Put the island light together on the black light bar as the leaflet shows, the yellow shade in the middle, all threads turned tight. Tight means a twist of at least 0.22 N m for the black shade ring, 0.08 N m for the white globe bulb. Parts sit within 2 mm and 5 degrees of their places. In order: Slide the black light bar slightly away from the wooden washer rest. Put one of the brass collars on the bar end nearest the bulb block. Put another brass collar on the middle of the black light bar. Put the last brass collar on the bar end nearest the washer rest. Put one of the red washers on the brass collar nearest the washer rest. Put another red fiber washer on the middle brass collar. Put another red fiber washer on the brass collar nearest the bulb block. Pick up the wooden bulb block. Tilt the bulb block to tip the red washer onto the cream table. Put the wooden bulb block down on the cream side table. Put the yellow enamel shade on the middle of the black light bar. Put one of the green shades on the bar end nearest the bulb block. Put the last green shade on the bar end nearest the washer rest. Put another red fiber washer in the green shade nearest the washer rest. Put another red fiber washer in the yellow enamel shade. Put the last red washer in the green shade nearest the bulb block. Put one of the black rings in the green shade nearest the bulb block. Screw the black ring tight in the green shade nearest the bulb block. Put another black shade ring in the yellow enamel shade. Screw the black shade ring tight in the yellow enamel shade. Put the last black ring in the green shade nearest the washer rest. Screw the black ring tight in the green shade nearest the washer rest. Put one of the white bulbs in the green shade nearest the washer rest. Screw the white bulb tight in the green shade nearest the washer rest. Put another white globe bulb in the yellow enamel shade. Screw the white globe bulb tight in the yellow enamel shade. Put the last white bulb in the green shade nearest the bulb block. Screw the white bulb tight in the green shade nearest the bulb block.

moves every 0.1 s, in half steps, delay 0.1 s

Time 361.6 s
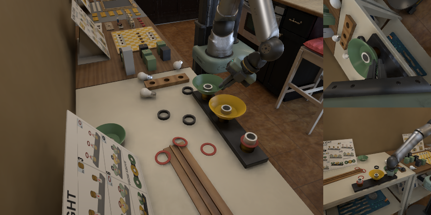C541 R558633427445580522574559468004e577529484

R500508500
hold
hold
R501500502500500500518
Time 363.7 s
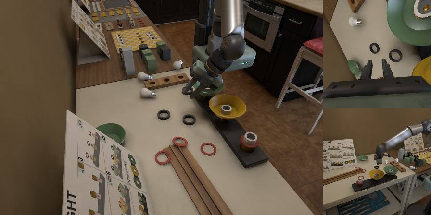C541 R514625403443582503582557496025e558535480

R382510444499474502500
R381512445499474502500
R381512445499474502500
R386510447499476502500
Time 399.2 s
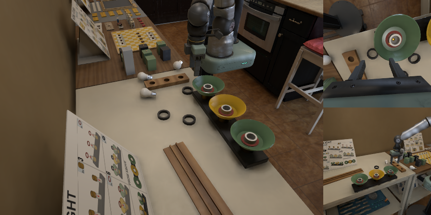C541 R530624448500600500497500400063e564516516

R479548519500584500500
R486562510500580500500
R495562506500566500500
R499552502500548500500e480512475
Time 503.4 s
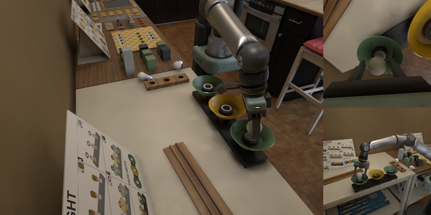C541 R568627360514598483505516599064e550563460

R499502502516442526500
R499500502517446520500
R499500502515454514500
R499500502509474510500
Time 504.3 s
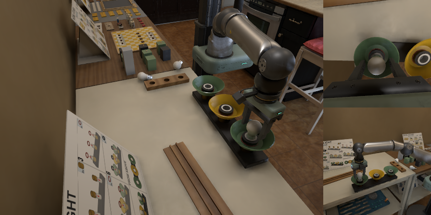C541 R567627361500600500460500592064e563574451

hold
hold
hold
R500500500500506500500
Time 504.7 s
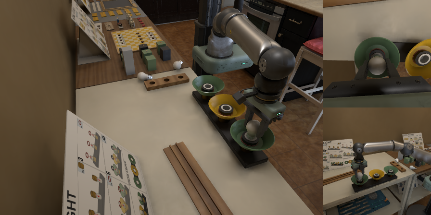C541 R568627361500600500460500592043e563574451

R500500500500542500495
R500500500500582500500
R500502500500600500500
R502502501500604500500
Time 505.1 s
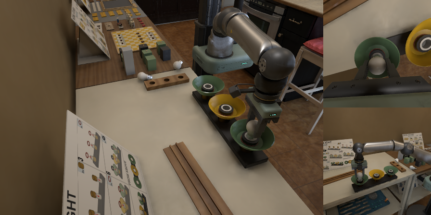C541 R568627361500600500512500599043e564573451

R502502501500604500500e500496500
R502502499500604500500
R502502499500604500500
R504502499500604500500
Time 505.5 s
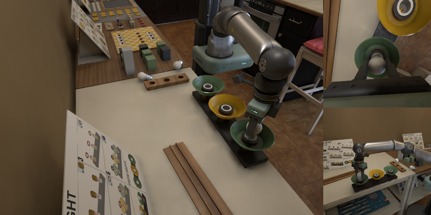C541 R568627361500600500580500560043e565572451

R504502499500604500500
R503502497500604500500
R503502497500604500500
R503502497500606500500
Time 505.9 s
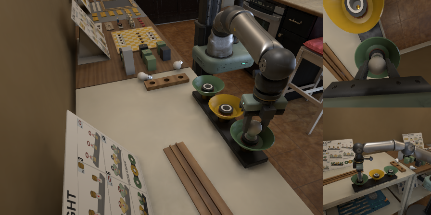C541 R568627361500600500599500483043e567572451

R503502495500604500500
R503502495498604501500
R503502495498604501500e503502497
R503502495500604500500
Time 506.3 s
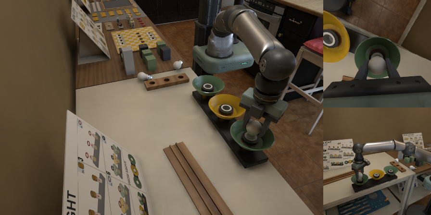C541 R568627361500600500556500417043e568572451

R500502494500604500500
R500502494500604500500
R500502494501604502500
R498502494501604502500
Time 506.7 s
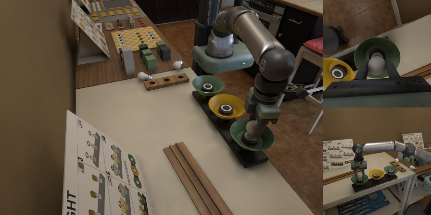C541 R568627361500600501478501402043e570573450

R498502494498604501500
R498502494498606501500
R499502496498606501500
R499502496498600501500
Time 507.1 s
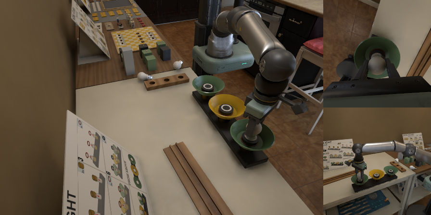C541 R568627361500600501414501449043e572572450

R497500497498564501500
hold
hold
R499500496501500502500
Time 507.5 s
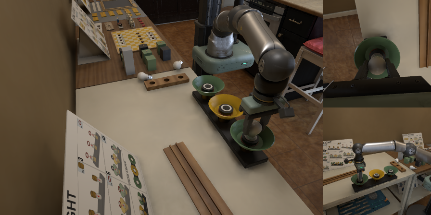C541 R568627361501600501403501475043e572571451

hold
hold
R500500500500500500500
hold
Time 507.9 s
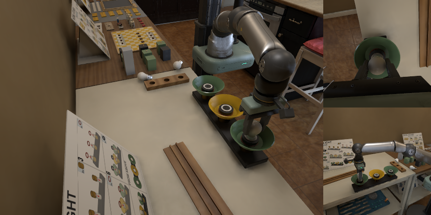C541 R568627361501600501403501476043e572572450

hold
hold
R500500500500500500511
hold
hold
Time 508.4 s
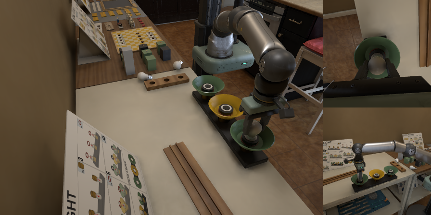C541 R568627361500600501403501476054e572572450

hold
R500500500500498500500
R499500498498466501500
R499500496498422501500
R499500498500400500500
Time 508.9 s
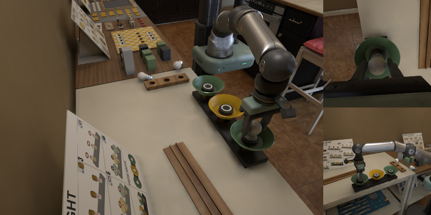C541 R568627360500600500410500457054e572572450

R500502500500394500500
R502500499500394500500
R502498501500394500500
R502502501500394500500
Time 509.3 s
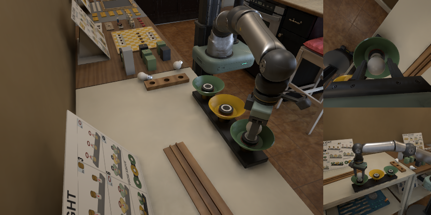C541 R568627360500600500469500405054e571572450

R501498502500394500500
R500500500502394499500
R500502500502394499500
R501502502500394500500
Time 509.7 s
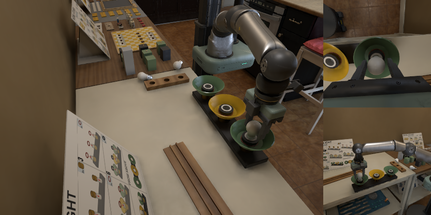C541 R568627360500600501549501413054e570572450

R501498502500394500500e485496505
R501498502500394500500
R498502501500394500500
R501500502500394500500
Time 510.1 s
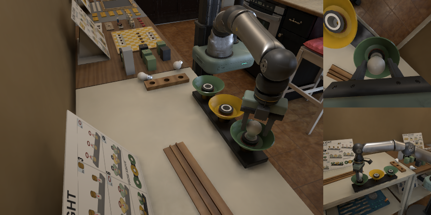C541 R568627361500600500597500477054e567571451

R499500502500394500500
R498500501500394500500
R500500500500394500500
R500502500502394499500
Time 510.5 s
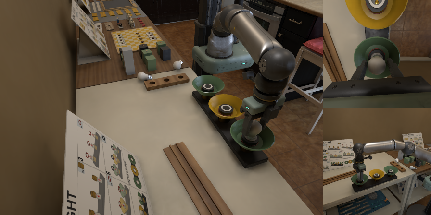C541 R568627361500600499583500556054e565571452

R498500501500394500500
R498500501500394500500
R498498501500394500500
R499500498500394500500e491512499
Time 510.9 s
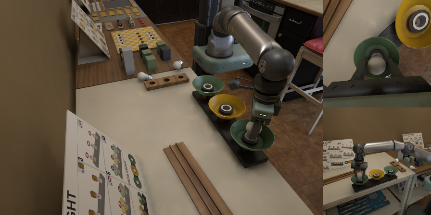C541 R568627361500600500515500599054e564572451

R499500498500394500500
R498500499500426500500
R500500500500470500500
hold
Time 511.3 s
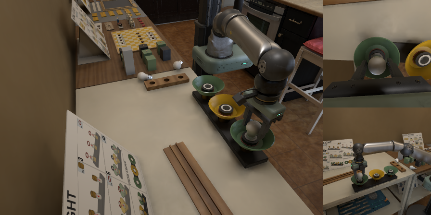C541 R568627361500600500453500588054e563574451

hold
R500500500500502500486
hold
hold
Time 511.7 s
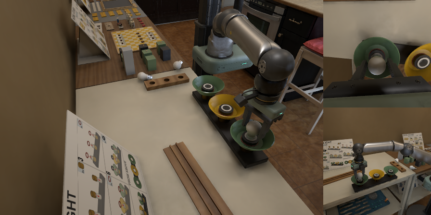C541 R568627361500600500453500588054e563574451

hold
hold
hold
hold
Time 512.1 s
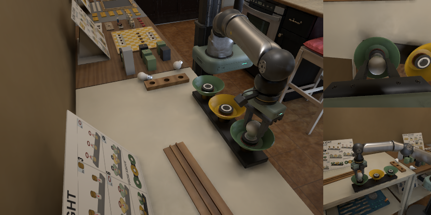C541 R568627361500600500453500588043e563574451

R500500500500532500500
R501500502500578500495
R501500502500600500500
R501500502500606500500
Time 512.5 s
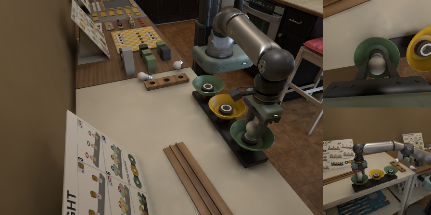C541 R568627361500600500500500600043e564573451

R502500501500606500500
R502500501501606502500
R502500501501606502500
R502500501500606500500e502496501
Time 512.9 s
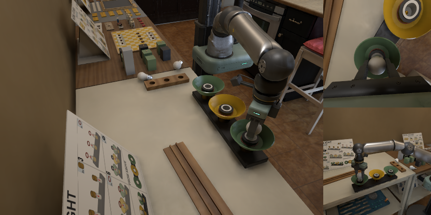C541 R568628361500600500574500568043e566572451

R504500501500606500500
R504500499500606500500
R504500499500608500500
R504500499500606500500
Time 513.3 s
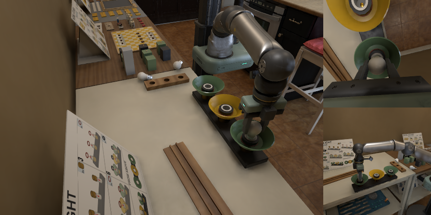C541 R568628361500600500600500491043e567572451

R504500499500606500500
R503500497501606502500
R503500497501606502500
R503500497501608502500
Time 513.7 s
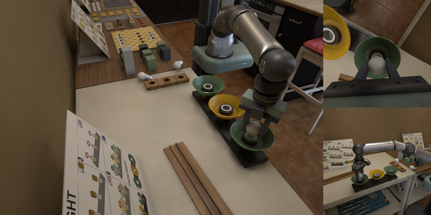C541 R568628361500600501561500421043e569572451

R503500495500606500500
R501500496500606500500e503506497
R501500496501606502500
R501500496501606502500
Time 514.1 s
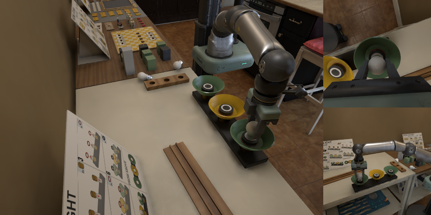C541 R568628361500600501483501401043e571572451

R501500496500606500500
R501500496498606501500
R499500496498606501500
R499500496498606501500
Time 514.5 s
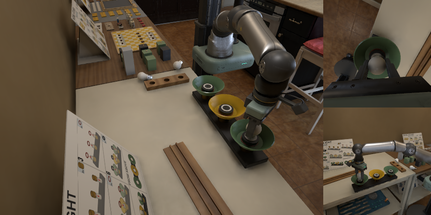C541 R568628361500600501416501445043e572571450

R499500496498574501500
R499500496500530500500
hold
hold
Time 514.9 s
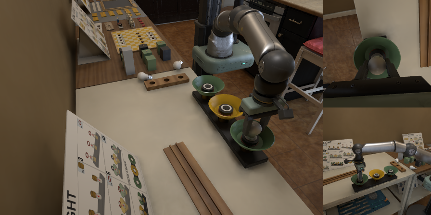C541 R568628361500600501403501477043e573572450

R500500500500500500500
hold
hold
hold
hold
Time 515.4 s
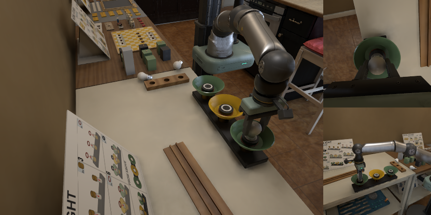C541 R568628361500600501403501477043e573571450

R499500498500500500511
hold
hold
hold
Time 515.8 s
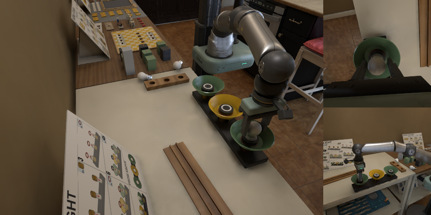C541 R568628360500600501403501477054e573572450

R500500500498474501500
R500500500498430501500
R500500500500402500500
R502500499500396500500
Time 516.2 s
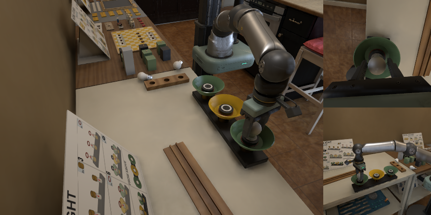C541 R568628360500600500423500436054e572571451

R500500500500396500500
R500500500500394500500
R500500500500394500500
R502500501500396500500
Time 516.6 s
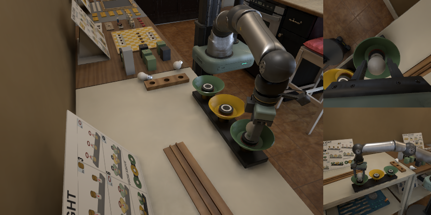C541 R568628360500600500494500400054e571571451

R502500501500396500500
R500500500500394500500
R501500502502394499500
R501500502502394499500
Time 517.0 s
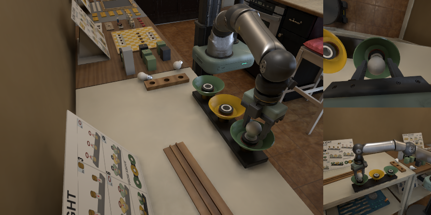C541 R568628361500600500569500427054e570571451

R501500502500396500500e484500503
R501500502500396500500
R498500501500396500500
R500500500500396500500
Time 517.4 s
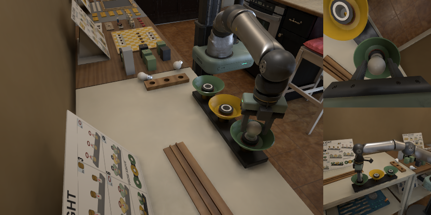C541 R568628361500600500600500500054e567571451

R498500501500394500500
R498500501500394500500
R499500502500396500500
R499500502500396500500
